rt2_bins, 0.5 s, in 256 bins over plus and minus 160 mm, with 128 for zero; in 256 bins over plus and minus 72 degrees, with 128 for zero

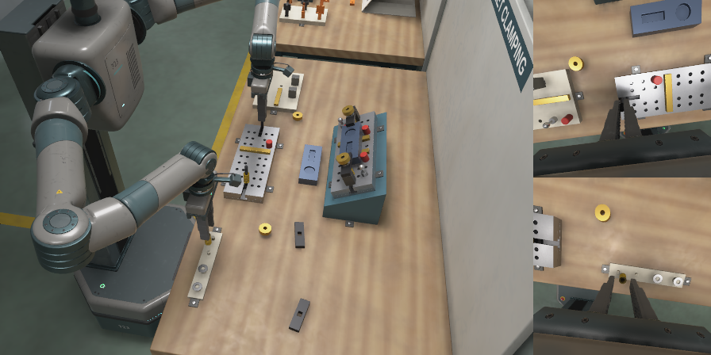R 436 -331 918, 0 0 -100, 0 -100 0, 35. L 497 151 931, 0 0 -100, 0 -100 0, 9. Base. Camera 720 -1077 1936, -11 68 -72, 98 17 1

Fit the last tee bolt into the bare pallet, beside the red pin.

0 128 128 128 128 128 128 185 128 102 128 128 128 128 255 128 128 128
